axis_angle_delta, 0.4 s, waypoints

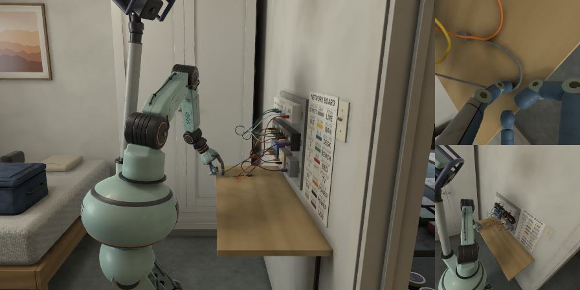R 386 407 813, 57 -15 -81, -77 23 -59, 10, tips 0 0 147, 16 10 108, -17 10 108. Base. Camera -119 -1138 1344, 29 93 -23, 96 -30 1

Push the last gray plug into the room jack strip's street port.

position: -1.7 -5.2 -0.4; rotation: -0.45 0.80 -0.40 0.8; gripper: 1.5; thumb: 0.0 0.9 -0.6; index: 0.0 0.0 0.0; middle: 0.0 0.0 0.1
base: 0.0 0.0 0.0
